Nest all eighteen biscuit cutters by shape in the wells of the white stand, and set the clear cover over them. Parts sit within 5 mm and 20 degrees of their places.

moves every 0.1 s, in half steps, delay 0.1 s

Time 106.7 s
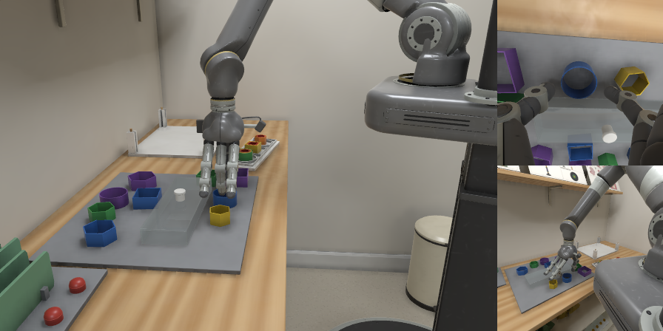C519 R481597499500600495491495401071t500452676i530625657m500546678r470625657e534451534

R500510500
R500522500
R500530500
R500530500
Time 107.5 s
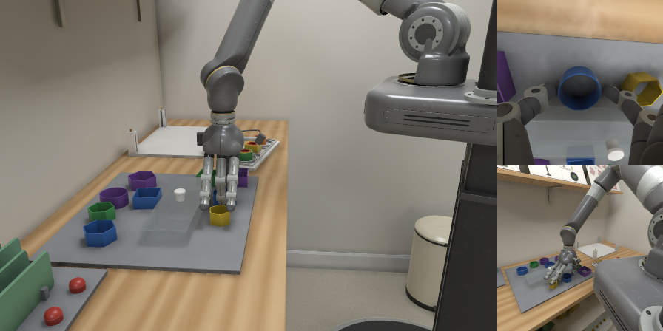C519 R481605498500600495491495401071t500452676i530625657m500546678r470625657e529456534

R500500500
hold
R500500500t500504500m500496500
Rt500505500m500495500
Rt500505500m500495500
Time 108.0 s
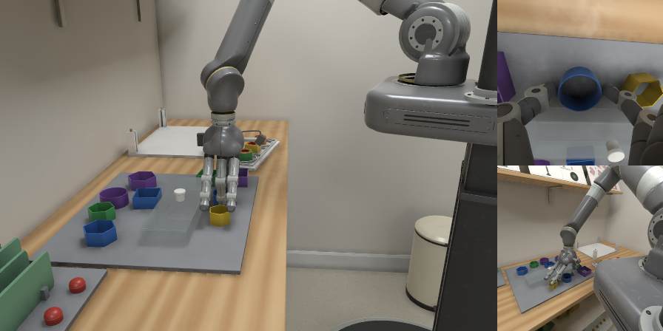C519 R481605498500600495491495401069t500453676i530625657m500545678r470625657e529456534

Rt500505500m500495500
Rt500505500m500494500
Rt500505500m500494500
Rt500501500m500498500
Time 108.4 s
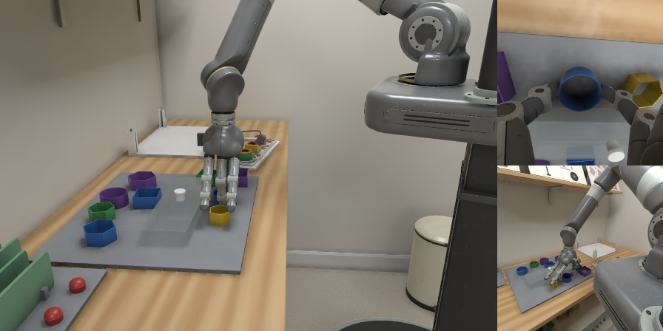C519 R481605498500600495491495401058t500458676i530625657m500539679r470625657e529456534

Rt500503499i500498501m500494498r500498502
R500496500i500495504r500495504
R500484500t500505499i500494505m500493498r500493506
R500466500i500492506m500495499r500494505
R502446504500504500500i500492506r500493505
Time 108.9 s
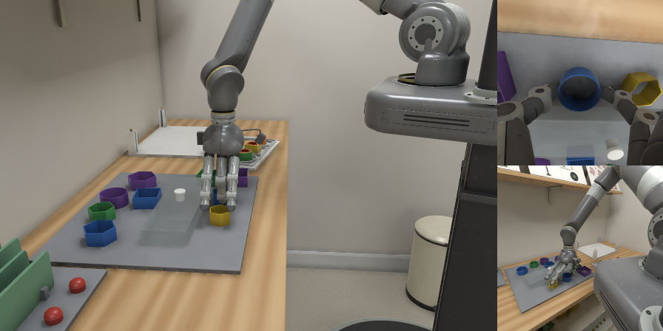C519 R481603498500600495491495401057t500458676i530620661m500538678r470620661e532453534

R502436511500508500500i500492506
R505448537500520500500i500493505r500495503
R510468563498530499500r500494504
R513484577498536499500
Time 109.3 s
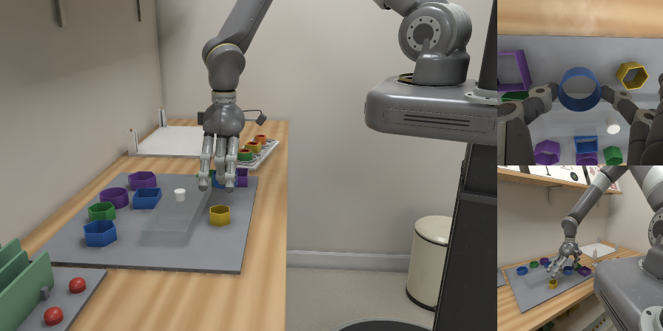C519 R482592502498600495483495402057t500458676i530611667m500538678r470613666e539446534

R512492581500536500500e537494531
R513498580500536500500
R513500580500536500500
R514500582500534500500
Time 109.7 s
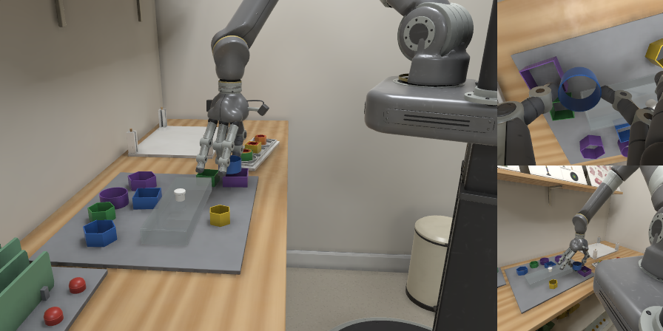C519 R484589519497600495457494410057t500458676i530609669m500538678r470608669e547444541

R513500580500534500500
R513500580500536500500
R512500581501536498500
R513500580501534498500
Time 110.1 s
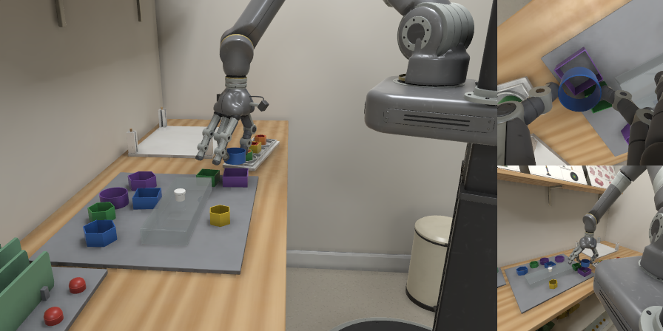C519 R487589537496600496434494425057t500458676i530609669m500538678r470608669e553444546

R513500580502534501500
R513500580502534501500
R514500582500536500500
R513500580500536500500
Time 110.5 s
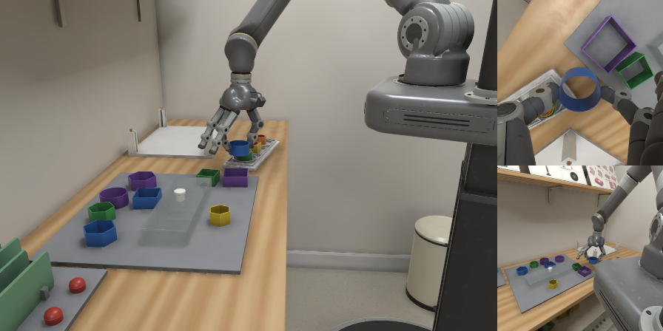C519 R491589557495600497415495448057t500458676i530609669m500538678r470608669e559446551

R513502580500536500500
R512506574502532501500e514518523
R510510566503530499500
R507516545501522498500
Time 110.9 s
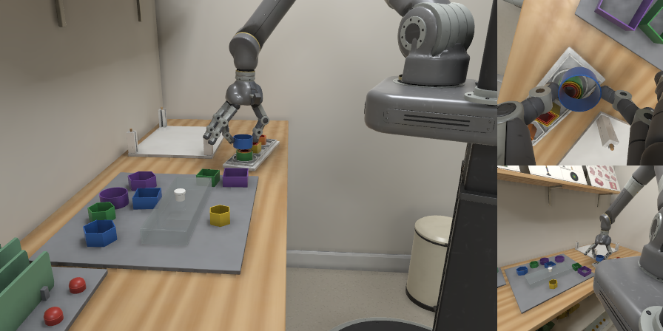C519 R493590572495600498405494469057t500458676i530609669m500538678r470608669e561448554

R502518523500514500500
R502512508502508501500
hold
hold
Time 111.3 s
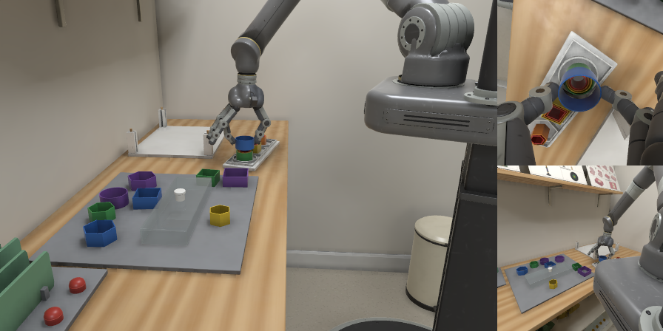C519 R494593579495600499402495482057t500458676i530609669m500538678r470608669e560451557

hold
R497508501
R497514501499500497500
R498518499
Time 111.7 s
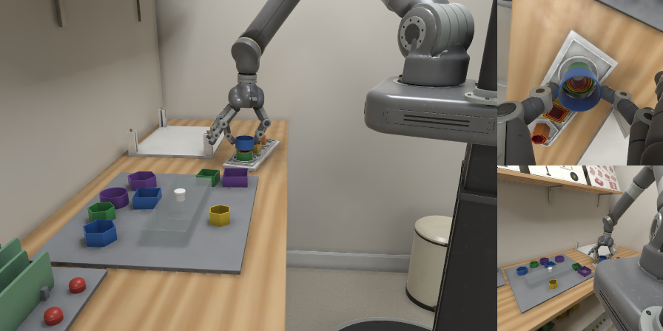C519 R494594579495600500402495482057t500458676i530609669m500538678r470608669e559452557

R498520499
R501524498
R500526500
R500526500
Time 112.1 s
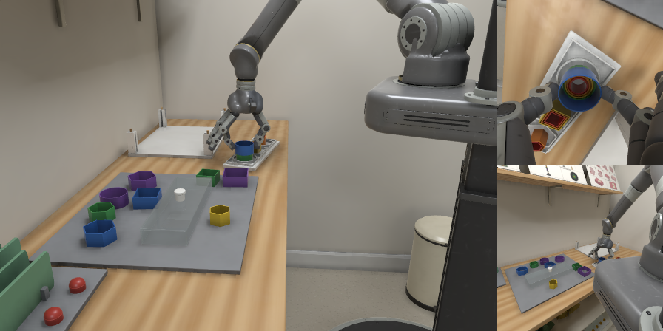C519 R494599579496600499402496482057t500458676i530609669m500538678r470608669e557456558

R500522500
R500516500
R500510500
hold
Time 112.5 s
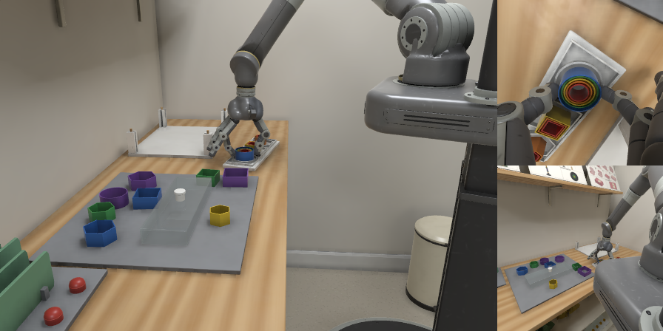C519 R494604579496600499402496482057t500458676i530609669m500538678r470608669e555458559

hold
R500500500
hold
Rt500503500m500496500
Rt500501500m500499500
Rt500499500m500501500
Rt500498500m500502500
Rt500496500m500503500
Rt500495500m500504500
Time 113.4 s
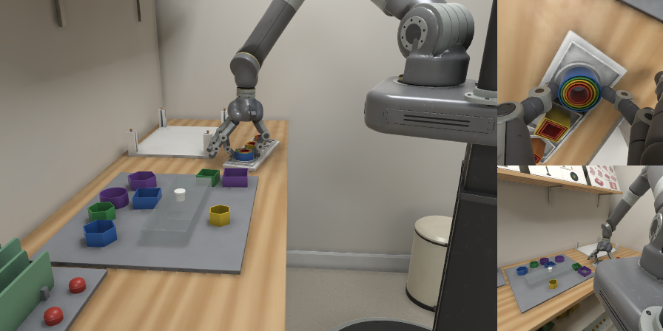C519 R494604579496600499402496482061t500457676i530609669m500541678r470608669e555458559

Rt500490500i500508495m500510500r500508495
Rt500492500i500512491r500512491
Ri500512491r500512491
Ri500506495r500509493
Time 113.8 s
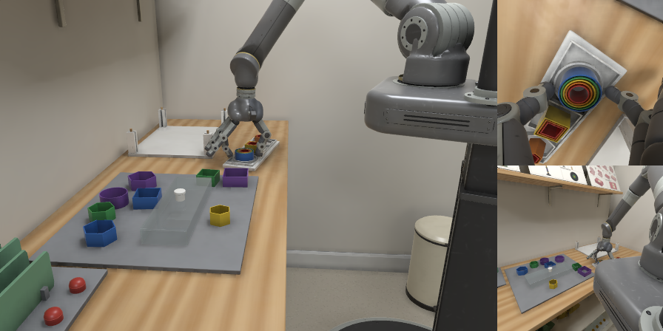C519 R494604579496600499402496482078t500448676i530617663m500549678r470618662e555458559

R500498500r500506495
R500482500i500505496
R501466498500502500500
R500460493500514500500i500503497r500501499
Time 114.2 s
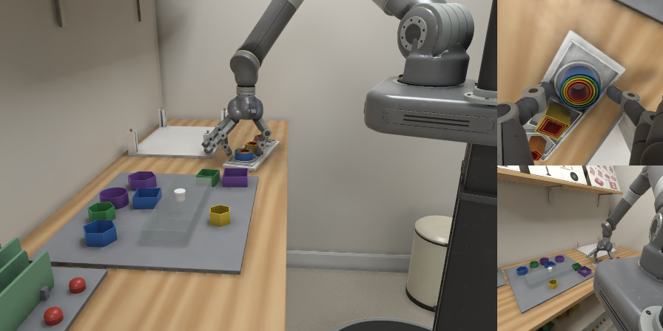C519 R494602579496600499402496482079t500448676i530622659m500550678r470624658e556457559

R497464486500526500500i500503497
R495474478500534500500
R497482472500536500500i500504496
R497488467500536500500
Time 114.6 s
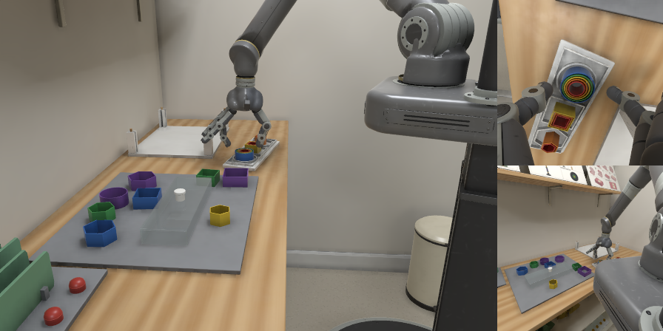C519 R493595575496600501400496503079t500448676i530622660m500550678r470624657e556450554

R494490465499536502500
R496494465500536500500
R495496466500536500500
R495498463500536500500
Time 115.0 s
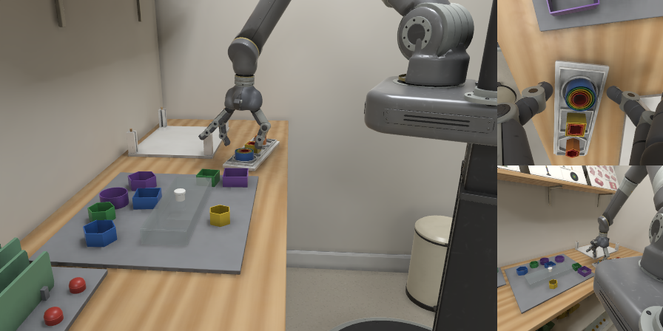C519 R492593568496600502405495531079t500448676i530622659m500550678r470625657e553446547

R494498465500536500500
R495500463500536500500
R495500463500536500500
R496500465500536500500
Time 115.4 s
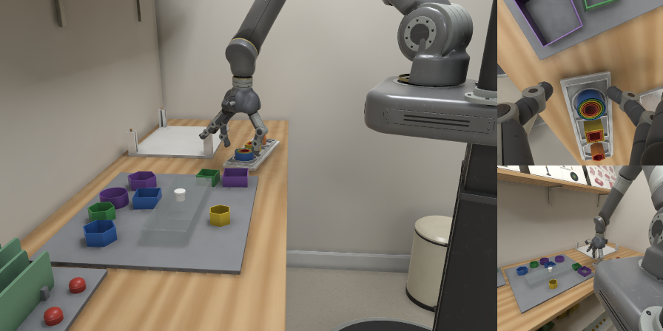C519 R491593559496600503419495559079t500448676i530622659m500550678r470625657e547442538

R496498465500536500500
R495500463500536500500
R495500463500536500500e486494474
R494500465500536500500e486494474
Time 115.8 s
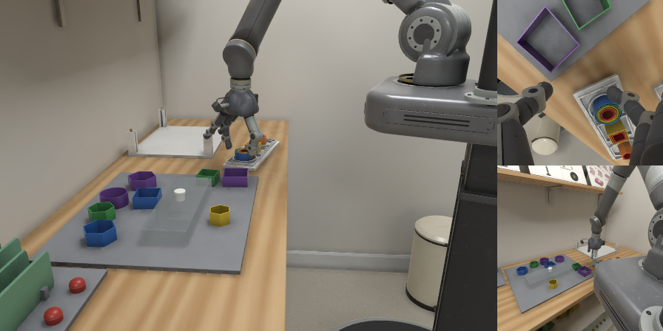C519 R490593551497600504439495579079t500448676i530622659m500550678r470625657e543440531

R495500466500536500500
R495500463500536500500
R495502463500536500500
R496502465500536500500
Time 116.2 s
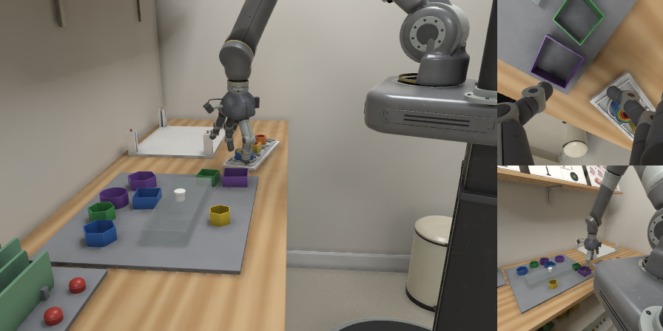C519 R489593543498600505464495593079t500448676i530622659m500550678r470625657e539439523

R495502466500536500500
R494504465500536500500
R495508466500534500500
R497516475502532501500
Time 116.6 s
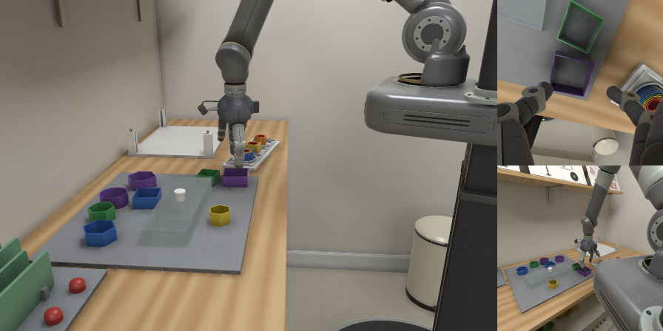C519 R488594536500600505491495599079t500448676i530622659m500550678r470625657e535439516

R497518482502528501500
R498512492500518500500
R500504500
hold
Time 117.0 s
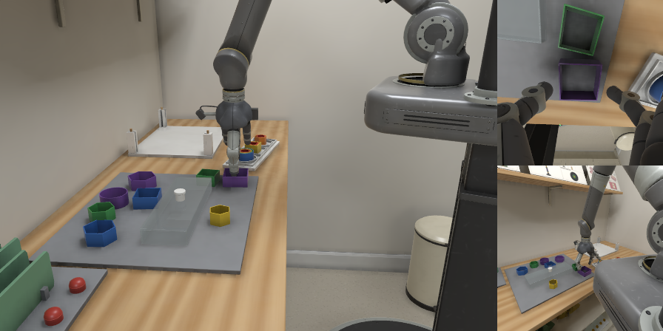C519 R487597534500600505506495600079t500448676i530622659m500550678r470625657e532441513

hold
R498512499
R500524500
R502530501
